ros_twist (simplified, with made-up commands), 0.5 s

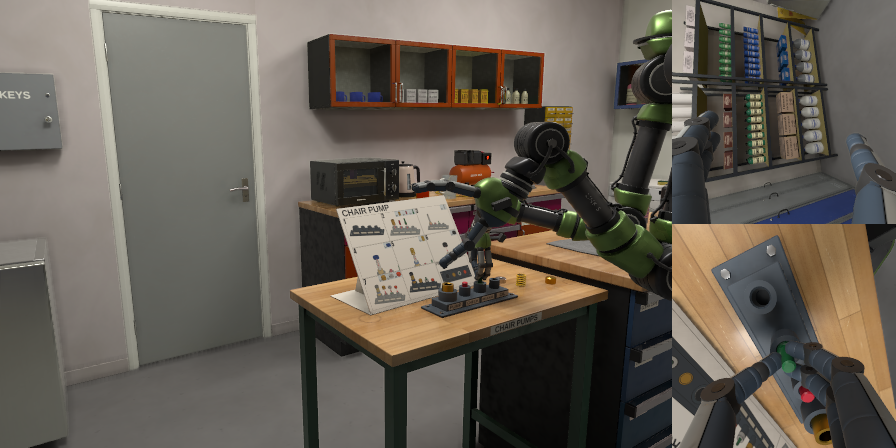R 516 -249 85, -4 6 -100, -56 83 7, 0, tips 0 -9 145, 12 10 147, -12 6 147. L 527 412 367, 87 36 -34, -31 -14 -94, 126, tips 0 75 145, 12 -74 147, -12 -74 147. Base. Camera 351 1280 537, 39 -90 -19, -92 -39 -2

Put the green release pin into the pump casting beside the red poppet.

right_twist: {linear: {x: -0.001, y: 0.001, z: 0.000}, angular: {x: 0.00, y: 0.00, z: -0.01}}
right_gripper: {position: 0.010}
right_thumb: {thumb_x: 0.000, thumb_y: -0.019, thumb_z: 0.005}
right_index: {index_x: 0.000, index_y: 0.027, index_z: 0.007}
right_middle: {middle_x: 0.000, middle_y: 0.013, middle_z: 0.002}
left_twist: {linear: {x: 0.000, y: 0.000, z: 0.000}, angular: {x: 0.00, y: 0.00, z: 0.00}}
left_gripper: {position: 0.126}
left_thumb: {thumb_x: 0.000, thumb_y: 0.000, thumb_z: 0.000}
left_index: {index_x: 0.000, index_y: 0.000, index_z: 0.000}
left_middle: {middle_x: 0.000, middle_y: 0.000, middle_z: 0.000}
cmd_vel: {linear: {x: 0.000, y: 0.000}, angular: {z: 0.000}}
